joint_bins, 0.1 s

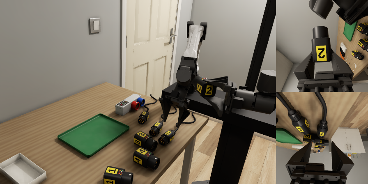R joints 17 15 117 8 101 15, 481 -196 884, 66 0 -75, 3 100 3, 63. L joints 21 43 72 -26 36 87, 547 -62 1105, 25 -97 1, 6 1 -100, 49. Camera 1228 149 1385, -74 -53 -41, -59 80 4

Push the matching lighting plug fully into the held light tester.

128 131 127 128 130 129 216 128 124 129 127 130 130 134
